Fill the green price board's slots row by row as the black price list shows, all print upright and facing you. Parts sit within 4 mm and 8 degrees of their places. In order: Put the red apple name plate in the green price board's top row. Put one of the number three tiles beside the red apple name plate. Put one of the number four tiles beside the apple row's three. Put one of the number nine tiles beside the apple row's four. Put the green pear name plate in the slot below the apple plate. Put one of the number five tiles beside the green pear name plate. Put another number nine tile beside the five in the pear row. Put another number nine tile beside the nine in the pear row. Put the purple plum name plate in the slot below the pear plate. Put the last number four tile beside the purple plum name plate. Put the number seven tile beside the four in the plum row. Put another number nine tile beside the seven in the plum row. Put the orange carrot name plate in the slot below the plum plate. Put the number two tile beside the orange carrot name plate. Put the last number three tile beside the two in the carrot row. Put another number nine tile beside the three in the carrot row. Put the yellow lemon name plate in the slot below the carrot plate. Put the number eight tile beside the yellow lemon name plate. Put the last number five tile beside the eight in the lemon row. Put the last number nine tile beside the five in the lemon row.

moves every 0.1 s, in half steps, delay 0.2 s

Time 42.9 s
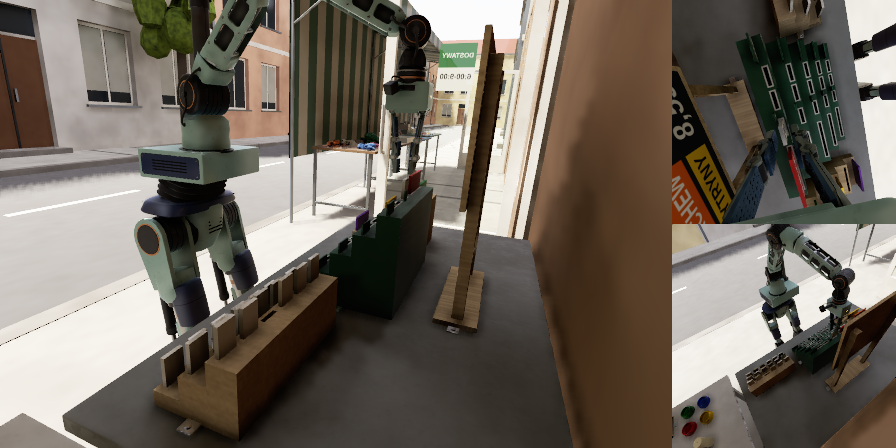C516 R540526472502600499409502541024e459426488

R417536435
R419546435
R421550437
R423550437500500502500
R421550437
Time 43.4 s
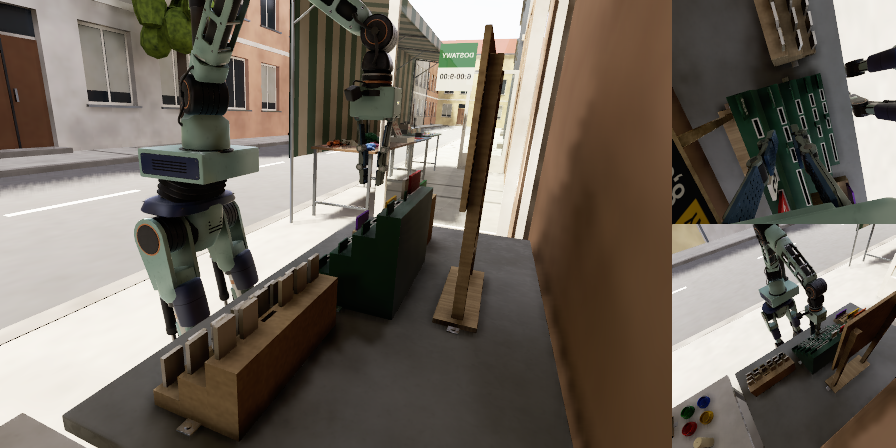C516 R517534453502600499409502541024e445420482

R421550437
R423550437
R423550437
R423552437
R428558443
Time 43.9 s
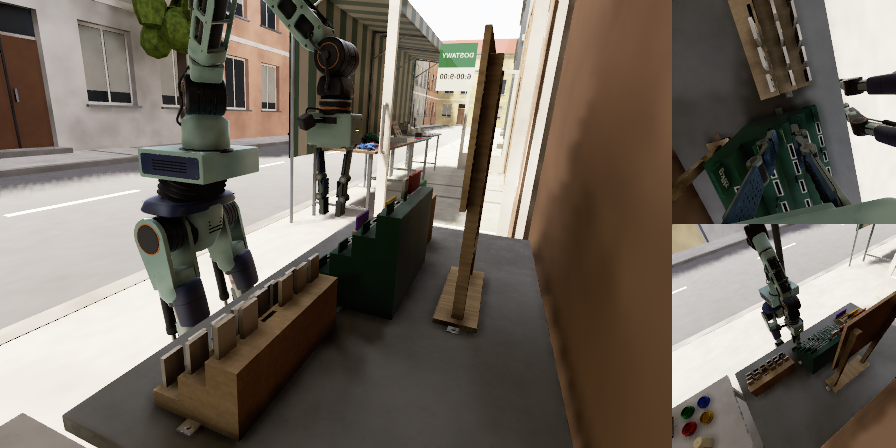C516 R498546437501600499409501541024e439422475

R438574449
R455580464
R475578479
R488566490
R496548496
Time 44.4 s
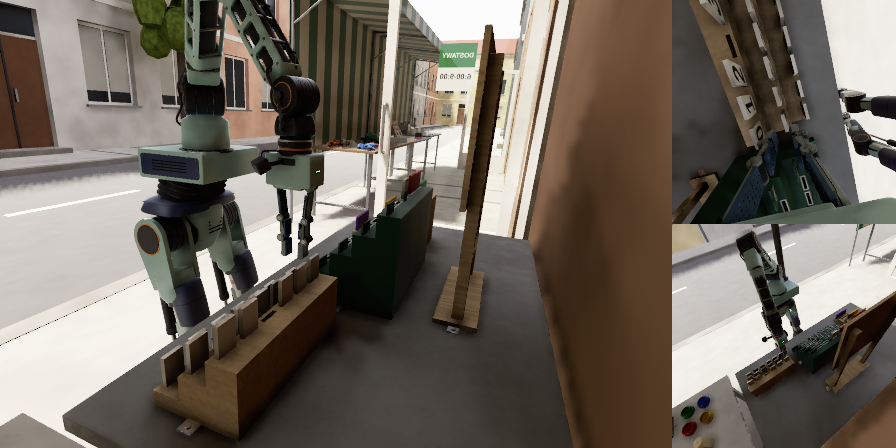C516 R481567423501600500409501541024e435432461

R498530500
R500518500
R500510500
hold
hold
